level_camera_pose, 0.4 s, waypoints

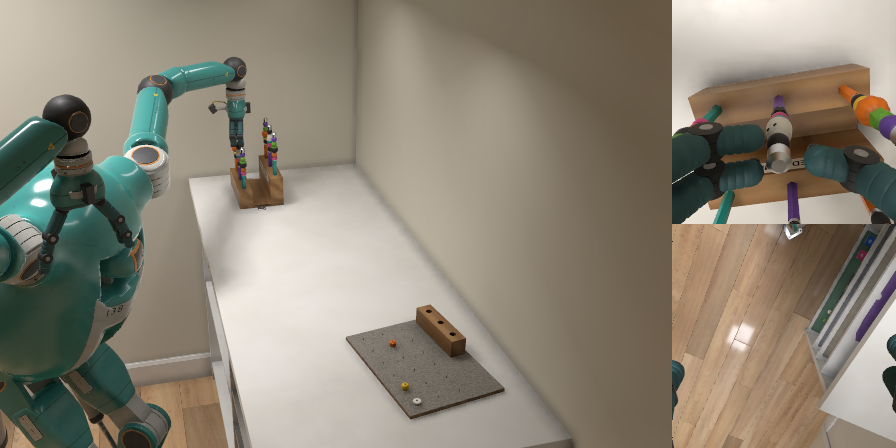R -420 606 1168, -1 100 0, 72 0 70, 126, tips 0 -75 146, 12 74 147, -12 74 147. L -297 805 2261, 0 100 0, -4 0 100, 22, tips 0 20 130, 12 -19 131, -12 -19 131. Base. Camera 1772, 0 43 90, 100 0 0
R395652542499600500572500570126t500500500i500500500m500500500 L426701815500600500496500600022t500500500i500500500m500500500 B500500500

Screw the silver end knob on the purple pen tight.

L425701815500600500417500556020t500499500i500501500m500501500
